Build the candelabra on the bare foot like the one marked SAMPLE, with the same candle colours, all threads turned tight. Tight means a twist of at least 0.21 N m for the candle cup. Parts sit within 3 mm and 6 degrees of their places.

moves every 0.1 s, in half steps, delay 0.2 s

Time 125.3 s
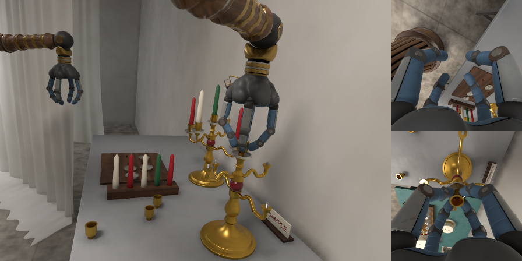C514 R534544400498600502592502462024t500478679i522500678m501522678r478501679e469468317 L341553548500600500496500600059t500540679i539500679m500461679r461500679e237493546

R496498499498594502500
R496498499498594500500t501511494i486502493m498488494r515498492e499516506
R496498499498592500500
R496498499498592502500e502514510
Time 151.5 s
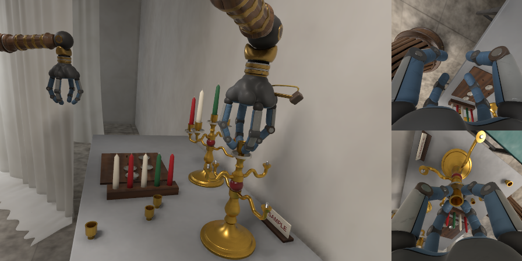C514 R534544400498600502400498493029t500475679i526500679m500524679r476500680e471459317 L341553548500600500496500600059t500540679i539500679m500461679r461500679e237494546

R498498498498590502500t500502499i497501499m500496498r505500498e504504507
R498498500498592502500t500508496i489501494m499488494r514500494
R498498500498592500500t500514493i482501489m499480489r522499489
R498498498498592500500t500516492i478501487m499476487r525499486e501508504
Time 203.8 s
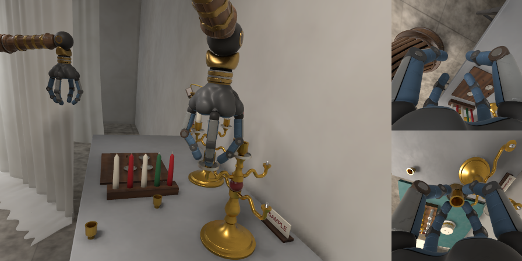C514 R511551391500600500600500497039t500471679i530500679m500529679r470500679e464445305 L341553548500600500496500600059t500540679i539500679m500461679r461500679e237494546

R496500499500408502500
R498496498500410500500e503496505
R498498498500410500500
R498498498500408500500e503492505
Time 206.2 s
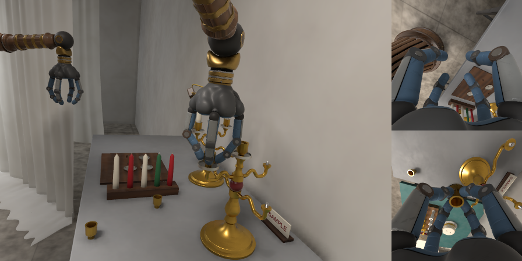C514 R512551392499600500597501476024t500478678i522500679m500522678r478501679e464445306 L341553547500600500496500600059t500540679i539500679m500461679r461500679e237493546

R496496501500592500500e500508500
R496496501500592500500
R497496503500594500500e503508503
R497496503500590500500
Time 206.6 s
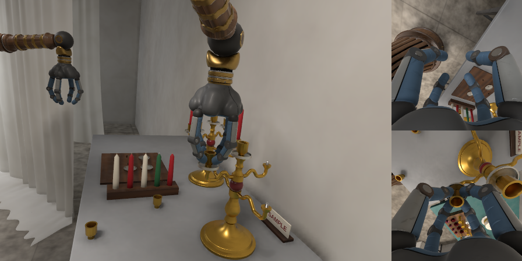C514 R512551391500600500557500418024t500478678i522500679m500522678r478501679e464447305 L341553547500600500496500600059t500540679i539500679m500461679r461500679e237494546

R497496503500556500500
R497496503500520498500
hold
hold
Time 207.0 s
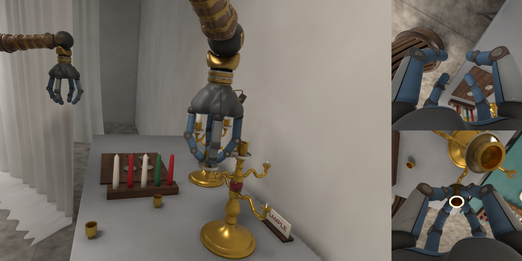C514 R512551392499600500500500400024t500478678i522500679m500522678r478501679e464449305 L341553547500600500496500600059t500540679i539500679m500461679r461500679e237494546

R498496500502494500500t500507497i489501495m499489495r513499494
R498496500502490500500t500502499i496500498m500496498r505500498
R498496500500482500500t500499500i501500500m500501500r499500500e506496509
R498496500500468500500t500499500
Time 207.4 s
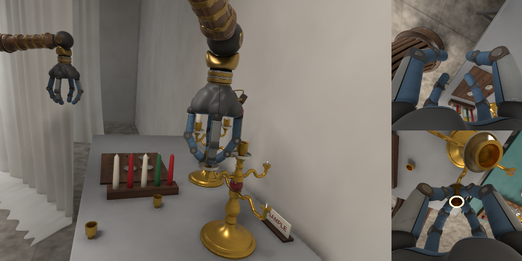C514 R512551392500600500500500400025t500478678i522500679m500522679r478500679e463449304 L341553547500600500496500600059t500540679i539500679m500461679r461500679e237494546

R498496500500442500500t500498500i502499500m501501500r498500500e506492507
R498498500500418500500t500497499m501501499r498500499
R498498500500406500500t500495499i505499499m501504499r495501499e506492509
R498500498500406500500t500497500m500505499r495500499
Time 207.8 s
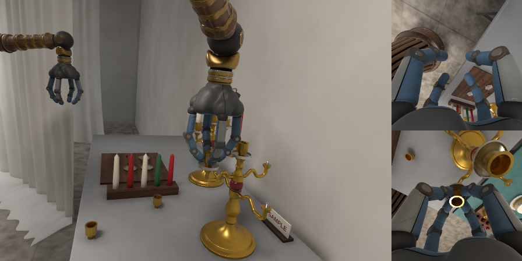C514 R512551392500600500527500404029t500476678i524500679m499524679r476500679e464447305 L341553548500600500496500600059t500540679i539500679m500461679r461500679e237494546

R498498498500406500500t500498501i504500500r496500500e503494503
R498498498500406500500t500499501
R498498498500406500500r500500501e504492507 Le503500503
R498498498500406500500
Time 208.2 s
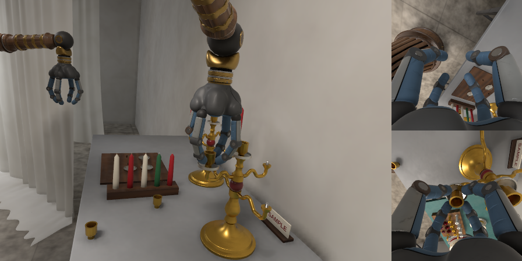C514 R512551392500600500584500446038t500472678i528499678m500529678r471500678e464446305 L341553548500600500496500600059t500540679i539500679m500461679r461500679e237493546

R498496498500406500500e503492505
R498498498500408500500
R498498498500408500500e503496505
R498498498500406500500
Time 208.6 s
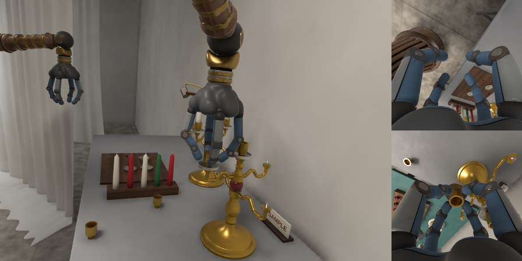C514 R512551392500600500599500516039t500471679i529499679m500530678r471500679e464444306 L341553548500600500496500600059t500540679i539500679m500461679r461500679e237493546

R498498498500406500500e503496505
R498498498500406500500
R498498498500406500500e507492511
R498498498500406500500
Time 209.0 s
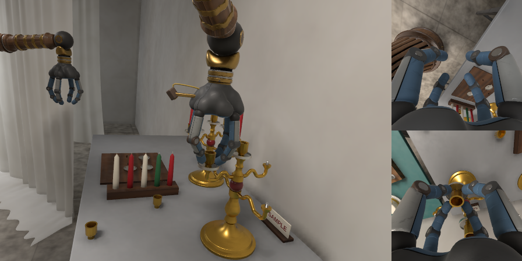C514 R512551391500600500564500577039t500471679i529499679m500530678r471500679e464443306 L341553548500600500496500600059t500540679i539500679m500461679r461500679e237494546

R498498500500406500500
R498498500500426500500e506496509
R498498498500464500500
hold
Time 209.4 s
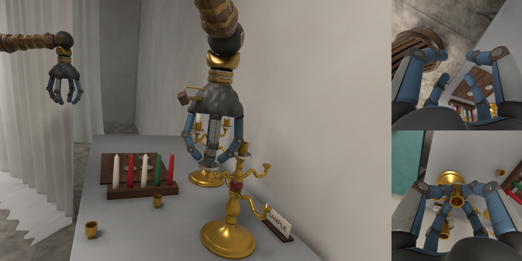C514 R512551391500600500496500600039t500471679i529499679m500530678r471500679e465443306 L341553548500600500496500600059t500540679i539500679m500461679r461500679e237494546

hold
R498496500500500498500
hold
hold
